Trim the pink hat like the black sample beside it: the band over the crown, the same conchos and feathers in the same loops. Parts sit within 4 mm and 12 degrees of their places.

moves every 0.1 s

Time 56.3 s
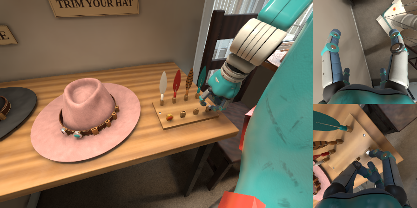C540 R544569337491595529527531409000t500523585i522500623m500518623r479500623e594464343 L379482196500600499565501576126t500573623i573500623m500427623r427500623e396450130 E450540

R505499502
R501499501
hold
R501499500
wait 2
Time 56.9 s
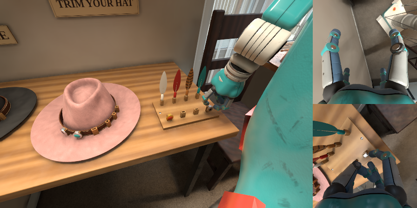C540 R547569338491595530527531409000t500523585i522500623m500518623r479500623e594463343 L379482196500600499565501576126t500573623i573500623m500427623r427500623e396450130 E450540

hold
R500508500
R500517500
R500518500500499500500
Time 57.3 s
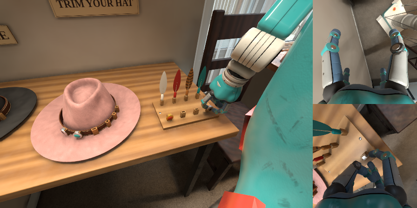C540 R547574338491595530527531409000t500523585i522500623m500518623r479500623e593466344 L379482196500600499565501576126t500573623i573500623m500427623r427500623e396450130 E450540

R500514500
R501507499
R501502499
hold
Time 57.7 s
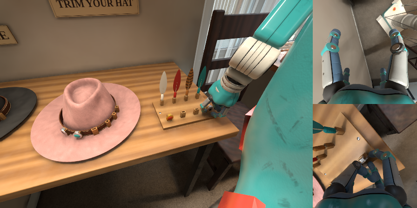C540 R547577338491595530528531409000t500523585i522500623m500518623r479500623e592470344 L379482196500600499565501576126t500573623i573500623m500427623r427500623e396450130 E450540

hold
Ri495500500r505500500
hold
hold
